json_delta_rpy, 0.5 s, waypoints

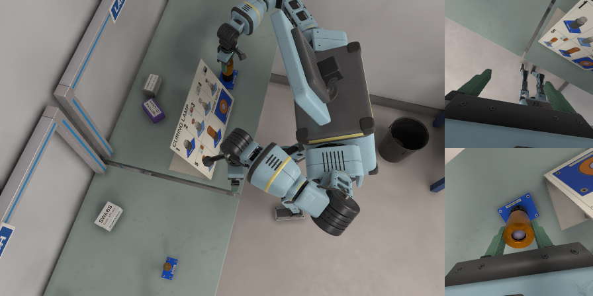R 409 -355 111, 0 1 -100, 49 87 1, 51. L 392 272 399, 0 0 -100, 0 -100 0, 110. Base. Camera 428 682 1521, 0 -40 -92, -100 0 0

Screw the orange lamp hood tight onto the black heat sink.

{"right": {"position": {"x": -0.1, "y": -0.1, "z": 0.0}, "rotation": {"roll": 0.0, "pitch": 0.0, "yaw": -33.2}, "grip": 0.38}, "left": {"position": {"x": -0.2, "y": -0.2, "z": 0.1}}}
